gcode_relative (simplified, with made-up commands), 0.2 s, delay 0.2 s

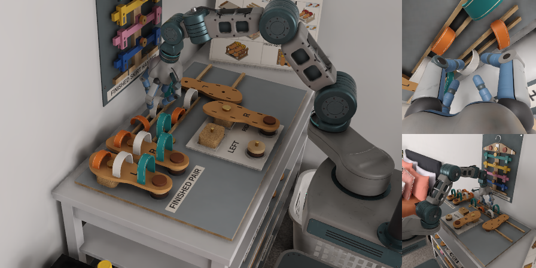R 716 -21 76, 27 -7 -96, 96 10 26, 34, tips 0 -27 158, 47 0 157, 0 26 157, -47 0 158. Base. Camera 37 1078 876, 34 -73 -59, -88 -47 6

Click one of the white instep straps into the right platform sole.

G91 G1 X-0.2 Y-0.2 Z-3.3
